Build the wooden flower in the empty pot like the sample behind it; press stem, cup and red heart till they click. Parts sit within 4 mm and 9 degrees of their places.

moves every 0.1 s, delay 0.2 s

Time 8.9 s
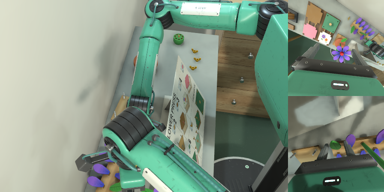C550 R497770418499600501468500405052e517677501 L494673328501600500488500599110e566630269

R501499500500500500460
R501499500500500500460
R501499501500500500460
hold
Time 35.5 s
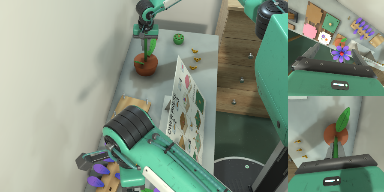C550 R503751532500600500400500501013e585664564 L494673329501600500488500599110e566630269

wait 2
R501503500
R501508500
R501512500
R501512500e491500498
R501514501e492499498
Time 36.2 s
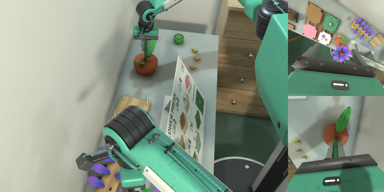C550 R503753532500600500400500501013e585664564 L495673329501600500488500599110e566630269

R501518501
hold
hold
hold
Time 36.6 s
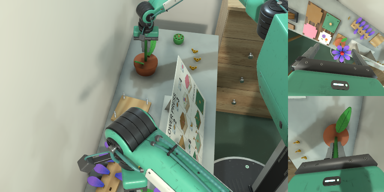C550 R503753531499600501400499501013e583663563 L495673328501600501488500599110e565630269

hold
R501513502
R501508501
R501503501
R501499501
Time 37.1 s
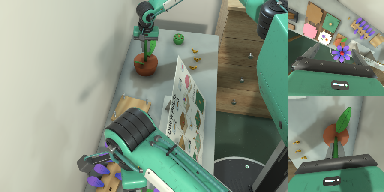C550 R503753531500600501400500501013e583663563 L495673328501600500488500599110e565630269

R501497501
R501496500
R501496500
hold
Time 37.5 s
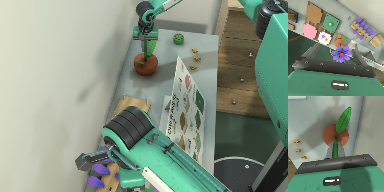C550 R503753531500600500400500501013e584663564 L494673329501600500488500599110e565630269

hold
R500496500501500500527
hold
hold
R501499499500500500500
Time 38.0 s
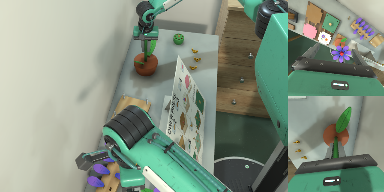C550 R503753532500600500400500501025e584663564 L494673329501600500488500599110e566630269

R501497499
R501487499
R501475499
R502467500
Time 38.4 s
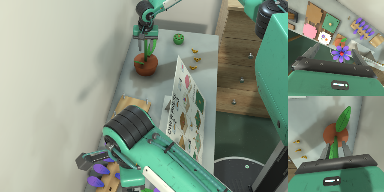C550 R503752532500600501400500501040e584663564 L494673329501600500488500599110e566630269

R504467503500500500504
R510478514500502500500
R517491529500503500513
R527505545500504500500
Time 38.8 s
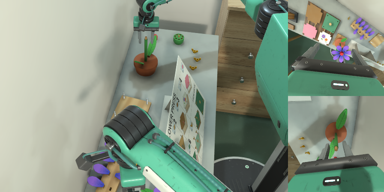C550 R503739533499600501400499501044e588662565 L495673329501600500488500599110e566630269

R535513555500504500513
R542520557500504500500
R544524554500502500512e537499502 Le498502501
R546528549
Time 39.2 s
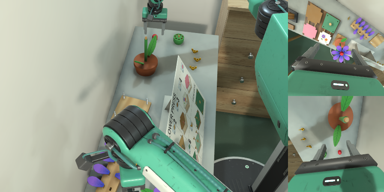C550 R515742552500600500400500507070e602660567 L495673329501600500488500599110e566630269

R547531545500498500500
R548534542500497500500
R546535537500496500500e517498499
R537532528500496500500e510500499
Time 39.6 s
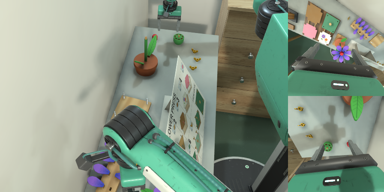C550 R534755573500600500400500506082e617659567 L495673329501600500488500599110e565630269

R525527518501497500503e502501500
R513519508501498500500
R505511502
R502505500
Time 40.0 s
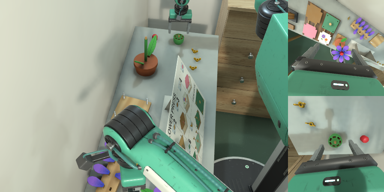C550 R547768584500600500400500502085e622658567 L495673329501600500488500599110e565630269

hold
hold
R501498499
R501500499
R500507499
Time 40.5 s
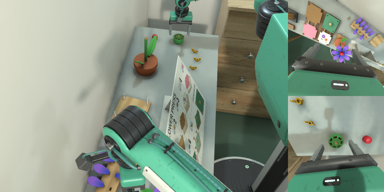C550 R548770584500600500400500501085e620659567 L495673329501600500488500599110e565630269

R500515498
R500520499
R501519499
R502513499
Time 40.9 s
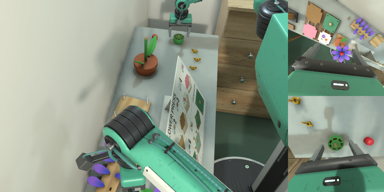C550 R547775584500600500400500501085e618659567 L495673329501600500488500599110e565630269

R501507499
hold
hold
R501499499
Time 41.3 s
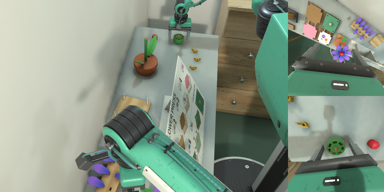C550 R547780584500600500400500501085e613660567 L494673329501600500488500599110e565630269

R501499500500501500460
R501499500500501500460
R501499499500500500460
R501499499500500500460
R501498499500500501490
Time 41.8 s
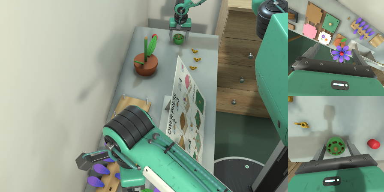C550 R547781584500600500400500502062e612660567 L494673329501600500488500599110e565630269

R501498499500500501490
R501498499500500500490
hold
hold
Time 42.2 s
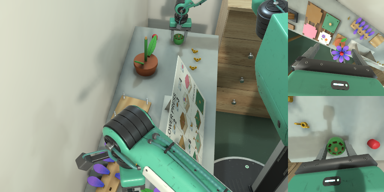C550 R547781584499600500400499502057e613660567 L494673329501600500488500599110e565630269

hold
hold
hold
R500487499
R498474496
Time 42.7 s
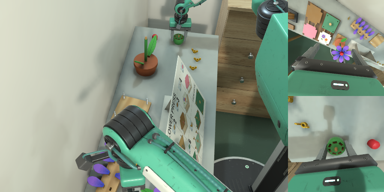C550 R547780584500600500400500502057e612660567 L494673329501600500488500599110e565630269

R490461485e521498499
R481452472e517499498
R473448463e508500499
R470450458e498501500
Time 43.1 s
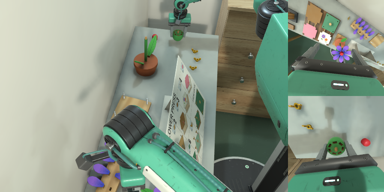C550 R544769580500600500400500502057e618659567 L495673329501600500488500599110e565630269

R468451456
R468451456499501500500
R469451457
R469452456
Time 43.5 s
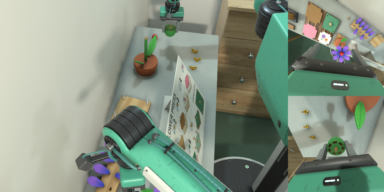C550 R532748563500600501400500502057e620659567 L494673329501600500488500599110e565630269

R467454454
R465458452
R464465450
R465474451500499500500
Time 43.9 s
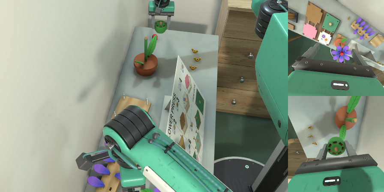C550 R520731547500600500400500503057e610659567 L495673329501600500488500599110e565630269

R471489460
R480502471
R491509484
R498509494
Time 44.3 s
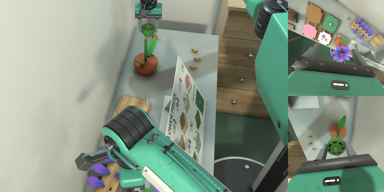C550 R504721527500600500400500502057e591660565 L494673329501600500488500599110e565630269

hold
R501501500
hold
hold
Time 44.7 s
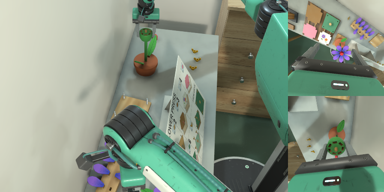C550 R503724524500600500400500502057e587661565 L495673329501600500488500599110e565630269

R502499506
R502500514
R502501518
R502502516501500500500
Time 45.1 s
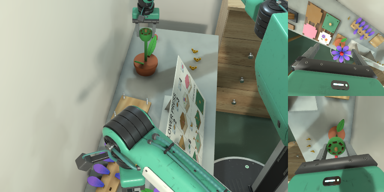C550 R503725526500600500400500502057e588661565 L494673329501600500488500599110e565630269

R502503509
R501505503
R501508499
R501510499
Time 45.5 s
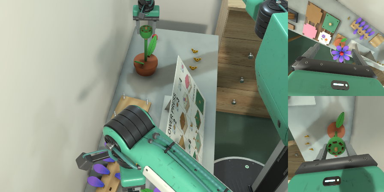C550 R503726532500600500400500502057e590661565 L495673329501600500488500599110e565630269

R501506499
hold
hold
hold
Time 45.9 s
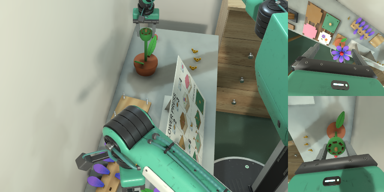C550 R503730532500600500400500502057e590661565 L494673329501600500488500599110e565630269

R501504499
R501508499
R501510499
R501512500
R501513500
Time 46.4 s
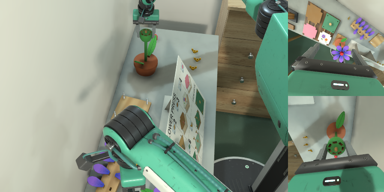C550 R503731531500600500400500502057e589661565 L495673329501600500488500599110e565630269

hold
hold
hold
R502505500
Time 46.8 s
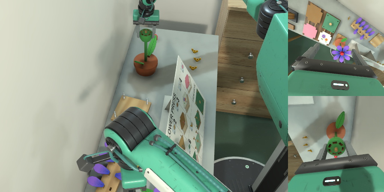C550 R503731531499600501400499502057e589661565 L495673328501600500488500599110e565630269

R502499500
R501497500
R501496499
R502495499
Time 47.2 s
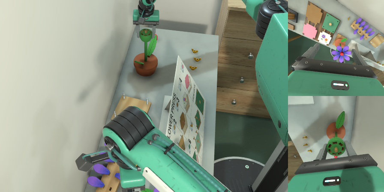C550 R503732532500600500400500502057e589661565 L494673329501600500488500599110e565630269

hold
hold
hold
R501495499500500500521
hold
